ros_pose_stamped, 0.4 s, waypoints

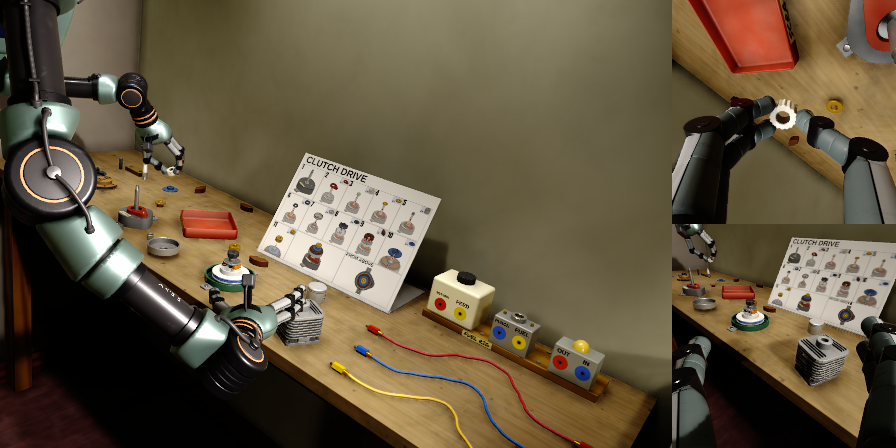R 407 -322 137, 49 87 -7, 87 -48 14, 126, tips 0 -75 146, 12 74 147, -12 74 147. L 416 369 153, 49 18 -85, -80 49 -35, 16, tips 0 18 146, 12 -15 147, -12 -14 147. Base. Camera 41 -1130 599, 49 81 -33, 87 -46 17
right_pose: {position: {x: 0.4066, y: -0.3220, z: 0.1374}, orientation: {x: -0.604, y: -0.413, z: -0.612, w: 0.301}}
right_gripper: {position: 0.1261}
right_thumb: {thumb_x: 0.0000, thumb_y: -0.0749, thumb_z: 0.1456}
right_index: {index_x: 0.0115, index_y: 0.0736, index_z: 0.1467}
right_middle: {middle_x: -0.0115, middle_y: 0.0736, middle_z: 0.1467}
left_pose: {position: {x: 0.4157, y: 0.3690, z: 0.1533}, orientation: {x: -0.503, y: 0.821, z: -0.050, w: 0.265}}
left_gripper: {position: 0.0159}
left_thumb: {thumb_x: 0.0000, thumb_y: 0.0181, thumb_z: 0.1456}
left_index: {index_x: 0.0115, index_y: -0.0155, index_z: 0.1472}
left_middle: {middle_x: -0.0115, middle_y: -0.0145, middle_z: 0.1466}
base: {forward: 0.0000, left: 0.0000, turn_left: 0.000}

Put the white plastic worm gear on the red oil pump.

right_pose: {position: {x: 0.4065, y: -0.3216, z: 0.1376}, orientation: {x: -0.604, y: -0.413, z: -0.611, w: 0.301}}
left_pose: {position: {x: 0.3331, y: 0.3664, z: 0.1308}, orientation: {x: -0.512, y: 0.857, z: -0.030, w: 0.043}}
left_gripper: {position: 0.0010}
left_thumb: {thumb_x: 0.0000, thumb_y: 0.0111, thumb_z: 0.1432}
left_index: {index_x: 0.0115, index_y: -0.0087, index_z: 0.1451}
left_middle: {middle_x: -0.0115, middle_y: -0.0100, middle_z: 0.1454}
